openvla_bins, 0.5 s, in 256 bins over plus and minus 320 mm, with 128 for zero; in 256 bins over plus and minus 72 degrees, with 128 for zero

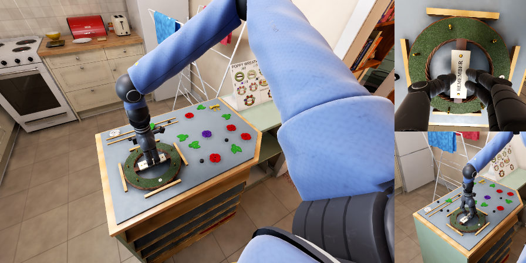R -208 123 776, 1 74 68, 47 59 -65, 19, tips 0 -20 177, 15 21 179, -15 21 178. Base. Camera 681, 0 -73 -68

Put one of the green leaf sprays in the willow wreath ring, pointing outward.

135 122 128 129 130 130 94 128 119 129 128 136 128 128 135 129 128 128 128
